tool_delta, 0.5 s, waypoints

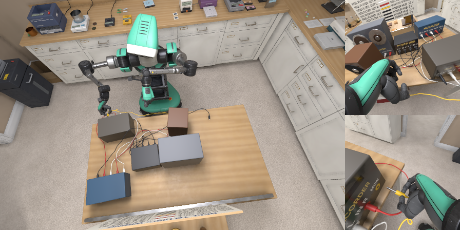R -564 1080 523, 35 84 -41, -93 29 -21, 1, tips 18 35 106, 19 56 108, 7 46 62, -10 44 56, -22 42 51. L -253 945 541, -33 94 -12, -36 -1 93, 14, tips 17 -27 106, 17 -68 108, 6 -43 74, -10 -40 66, -22 -39 60. Base. Camera 1110, -5 90 43, 100 5 0

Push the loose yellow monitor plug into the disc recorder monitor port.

R500500500500500500499t502513493i503487491m500500500r500500500l500500500 L632457548502500495501t500500500i499501500m499500500r500500500l500500500
